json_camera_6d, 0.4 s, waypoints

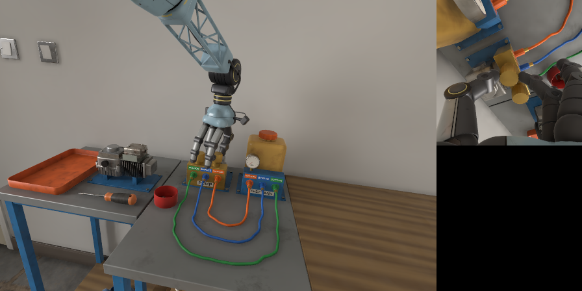R -2 25 820, -8 93 35, -59 24 -77, 33, tips 0 -29 175, 30 94 176, 0 27 178, -30 94 176. Camera 457, 8 -93 -35
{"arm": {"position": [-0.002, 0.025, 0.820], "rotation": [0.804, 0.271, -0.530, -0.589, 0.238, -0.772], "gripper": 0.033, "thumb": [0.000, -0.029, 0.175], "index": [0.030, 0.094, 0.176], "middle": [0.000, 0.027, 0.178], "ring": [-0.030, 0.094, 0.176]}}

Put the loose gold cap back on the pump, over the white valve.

{"arm": {"position": [-0.003, 0.027, 0.820], "rotation": [0.501, 0.342, -0.795, -0.862, 0.112, -0.495], "gripper": 0.018, "thumb": [0.000, -0.005, 0.166], "index": [0.030, 0.094, 0.176], "middle": [0.000, -0.011, 0.160], "ring": [-0.030, 0.094, 0.176]}}
